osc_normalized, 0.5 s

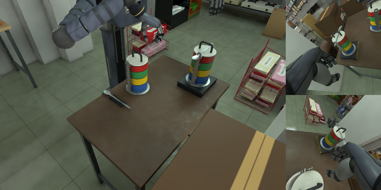R 431 -157 302, 2 -1 -100, 60 80 0, 31, tips 15 24 124, 21 70 125, 4 70 125, -13 71 121, -27 73 110. L 468 296 324, 6 -7 -100, -67 74 -10, 26, tips 15 -26 124, 21 -68 126, 4 -67 125, -12 -68 122, -28 -70 109. Camera 1018 -771 734, -53 50 -69, 69 73 0

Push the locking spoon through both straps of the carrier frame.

[0.015, 0.020, -0.082, -0.003, 0.003, -0.129, 0.34, 0.000, 0.000, 0.000, 0.000, 0.000, 0.000, 0.000, 0.000, 0.000, 0.000, 0.000, 0.000, 0.000, 0.000, 0.000, 0.000, 0.000, 0.000, 0.000, 0.000, 0.000, 0.47, 0.000, 0.000, 0.000, 0.000, 0.000, 0.000, 0.000, 0.000, 0.000, 0.000, 0.000, 0.000, 0.000, 0.000, 0.000]
